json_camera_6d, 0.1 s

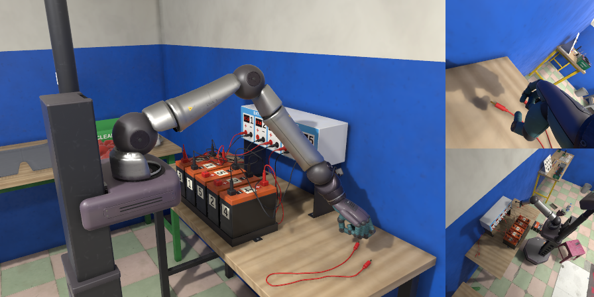R 410 276 1125, 7 93 37, 82 16 -55, 11, tips 18 29 106, 18 66 108, 7 44 74, -10 40 66, -22 39 59. Base. Camera 1502, -2 -95 -32
{"arm": {"position": [0.410, 0.276, 1.125], "rotation": [0.572, -0.337, 0.748, 0.818, 0.159, -0.553], "gripper": 0.011, "thumb": [0.018, 0.029, 0.106], "index": [0.018, 0.066, 0.108], "middle": [0.007, 0.044, 0.074], "ring": [-0.010, 0.040, 0.066], "little": [-0.022, 0.039, 0.059]}, "base": [0.000, 0.000, 0.000]}

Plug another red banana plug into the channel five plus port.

{"arm": {"position": [0.418, 0.292, 1.141], "rotation": [0.564, -0.338, 0.753, 0.823, 0.157, -0.546], "gripper": 0.011, "thumb": [0.018, 0.029, 0.107], "index": [0.018, 0.066, 0.108], "middle": [0.007, 0.043, 0.074], "ring": [-0.010, 0.040, 0.065], "little": [-0.022, 0.039, 0.060]}, "base": [0.000, 0.000, 0.000]}
